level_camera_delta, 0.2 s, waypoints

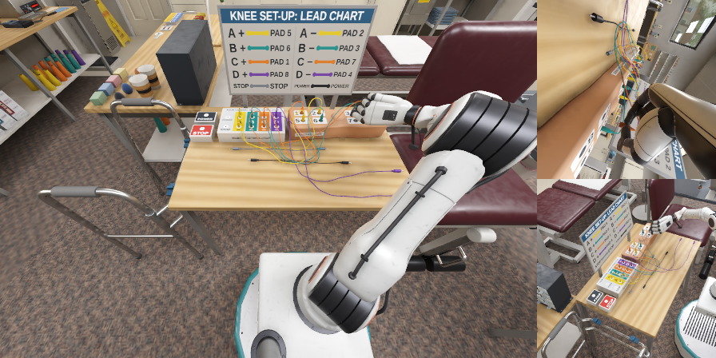R 393 491 714, -8 34 94, -100 -1 -9, 0, tips 25 54 155, 26 79 157, 9 65 88, -14 62 79, -32 60 71. Base. Head 0 54. Camera 625, 0 81 58, 100 0 0

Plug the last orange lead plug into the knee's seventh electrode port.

R494520504t502509496i501492496m500500499r500500499l500500500 B500500500
